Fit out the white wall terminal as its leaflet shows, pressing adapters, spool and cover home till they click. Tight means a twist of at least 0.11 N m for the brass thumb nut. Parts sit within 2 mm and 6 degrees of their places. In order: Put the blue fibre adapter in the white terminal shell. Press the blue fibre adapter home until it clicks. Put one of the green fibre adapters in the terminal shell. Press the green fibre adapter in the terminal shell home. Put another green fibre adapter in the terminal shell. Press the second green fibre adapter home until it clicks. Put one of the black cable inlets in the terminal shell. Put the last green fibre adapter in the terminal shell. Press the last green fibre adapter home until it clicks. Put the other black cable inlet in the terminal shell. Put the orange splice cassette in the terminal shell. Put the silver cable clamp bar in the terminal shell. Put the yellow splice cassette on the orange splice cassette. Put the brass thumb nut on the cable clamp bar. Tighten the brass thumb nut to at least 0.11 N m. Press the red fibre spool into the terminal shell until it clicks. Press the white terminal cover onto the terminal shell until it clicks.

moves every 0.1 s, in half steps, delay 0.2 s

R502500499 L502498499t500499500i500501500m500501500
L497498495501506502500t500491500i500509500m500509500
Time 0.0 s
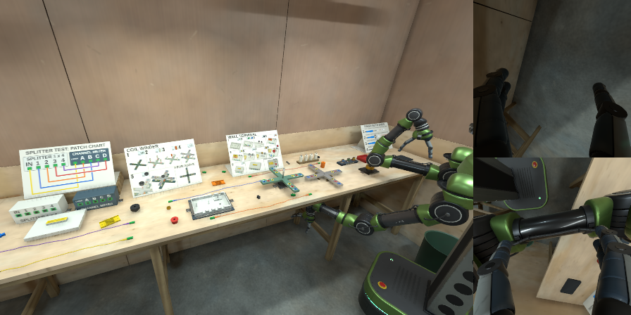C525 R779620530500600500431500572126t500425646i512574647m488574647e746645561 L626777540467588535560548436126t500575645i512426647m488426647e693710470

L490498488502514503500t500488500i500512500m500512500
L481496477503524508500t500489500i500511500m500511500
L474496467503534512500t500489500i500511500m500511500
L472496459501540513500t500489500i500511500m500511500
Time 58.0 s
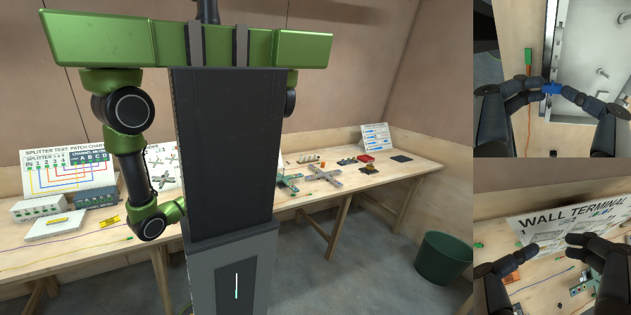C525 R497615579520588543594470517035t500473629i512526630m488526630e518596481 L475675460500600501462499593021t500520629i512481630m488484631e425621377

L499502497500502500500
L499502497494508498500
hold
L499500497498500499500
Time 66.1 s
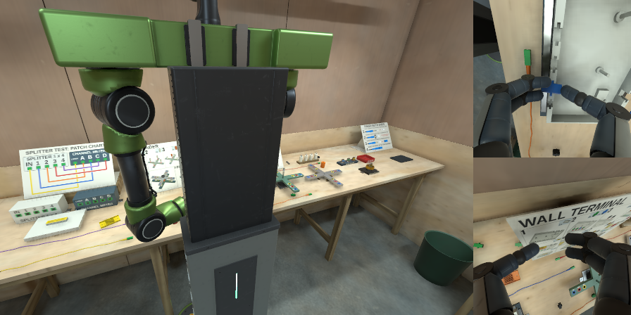C525 R497615579520588543594470517035t500473629i512526630m488526630e518596481 L475674460499600502466498594018t500521629i512490631m488481630e425621377

hold
Li500503498m500502500
hold
L499498497
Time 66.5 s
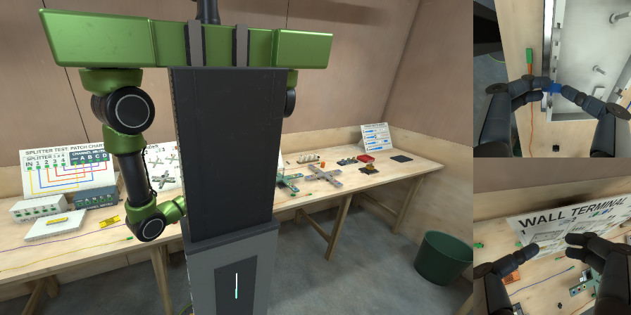C525 R497615579520588543594470517035t500473629i512526630m488526630e518596481 L475671460499600502466498594018t500521629i512490631m488481630e425621377

Lt500498499
Li500501500
Lt500496501i500503501m500504500
L499500497
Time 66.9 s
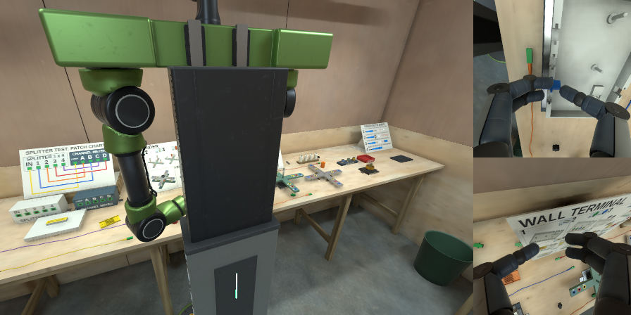C525 R497615579520588543594470517035t500473629i512526630m488526630e518596481 L475671460499600502466498594014t500519629i512493629m488483630e425621377

Lt500496501m500504501
Lt500495500m500504500
L499500497t500495500m500505500
Lt500495500m500505500
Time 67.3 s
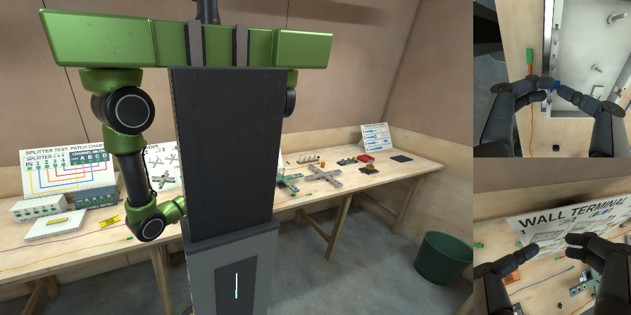C525 R497615579520588543594470517035t500473629i512526630m488526630e518596481 L475671460499600502466498594007t500515629i512495630m488486630e425621377

Lt500499500m500501500
L499498497t500498497i500502499m500502498
L499492497t500498497
L501484498t500497499m500502499
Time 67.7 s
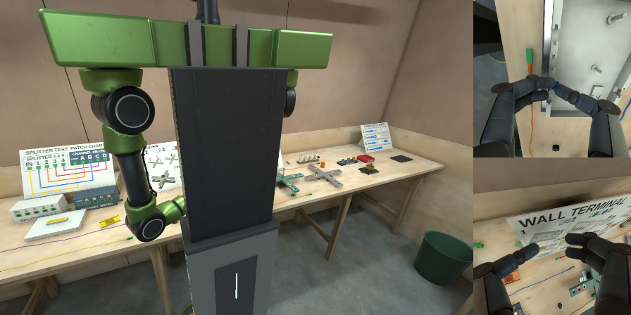C525 R497615579520588543594470517035t500473629i512526630m488526630e518596481 L475671460499600502466498594003t500512630i512496630m488488632e425621377

Lt500499501i500499500m500501500
L501490498t500501502i500498501m500499501
Lt500503501i500496501m500498501
Lt500505500i500493500m500495500
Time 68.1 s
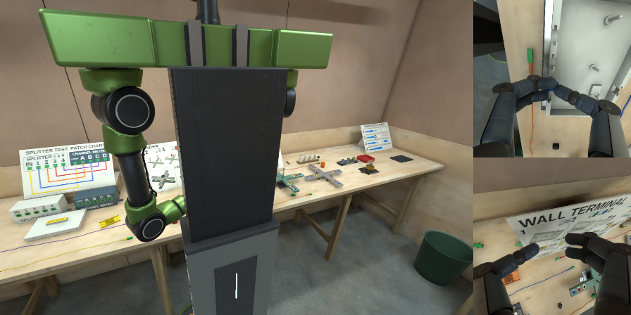C525 R497615579520588543594470517035t500473629i512526630m488526630e518596481 L475669460499600502466498594002t500511630i512497630m488488631e425621377

Lt500512499i500483500m500488499
Lt500514499i500480500m500486499
Lm500490500
hold
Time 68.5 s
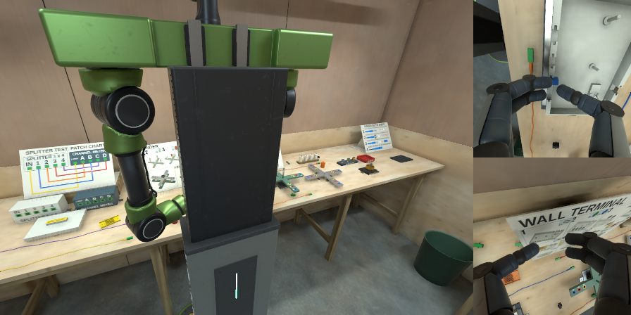C525 R497615579520588543594470517035t500473629i512526630m488526630e518596481 L475669460499600502466498594014t500517630i512489630m488483631e425621377

Lm500499500
hold
hold
R494508472497500501500t500505500i500495500m500495500 L489490494
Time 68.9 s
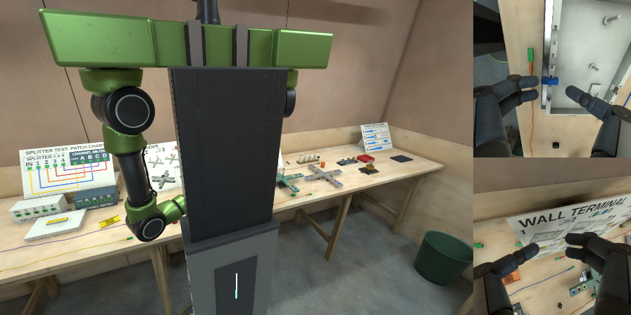C525 R497615579520588543594470517035t500473629i512526630m488526630e518596481 L475669460499600502466498594037t500528629i512474630m488474631e425621377

R486520446492498503500 L480480490
R478534411487498506500t500505500i500495500m500495500 L467472485498500499500
R473542389483498506500i500499500m500499500 L459470484
R470550375481498506500t500508496i500494498m500494498 L453476482499500497500
R470552371481496506500t500502499i500498499m500498499 L449484481
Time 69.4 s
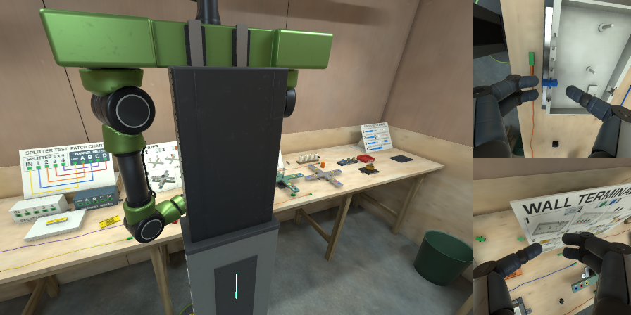C525 R495619570518590539594473519025t500478629i512521630m488521630e518602474 L472666459499600502466498594037t500528629i512474630m488474631e423621374

R470554369481496506500t500506497i500494498m500494498 L449490481
R469552368480496507500t500497502i500501501m500501501 L452494480
R471552367481496506500 L452498480500502500500
R471552367483496506500 L452500480
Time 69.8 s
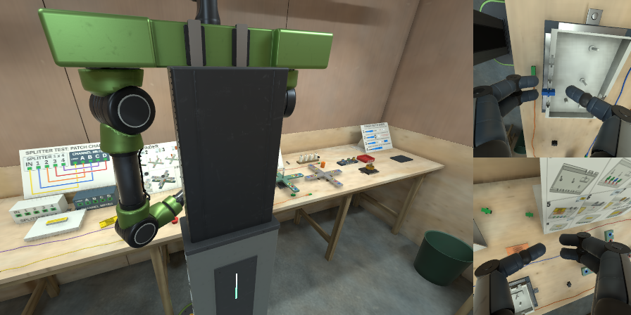C525 R490627552515594531595477523017t500483627i512518629m488518629e518608464 L465663456501600501466499594037t500528629i512474630m488474631e420620370

R470554369483496506500 L452500480
R470554369483498506500 L452500480
R470552369483498504500 L454498480
R471552367485496505500 L454500480
